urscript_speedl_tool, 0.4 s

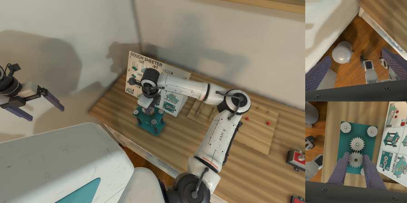R -81 682 396, -12 99 8, 54 0 84, 35. L -524 542 322, 0 100 0, 95 0 30, 128. Base. Camera 890, -8 84 54, 100 10 0

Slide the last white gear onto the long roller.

speedl(in_tool([-0.004, 0.000, 0.029, 0.00, 0.01, 0.02]), a=5) # right
rq_move(255) # right
speedl(in_tool([0.000, 0.000, 0.000, 0.00, 0.00, 0.00]), a=5) # left
rq_move(0) # left
set_base([0.000, 0.000, 0.000])
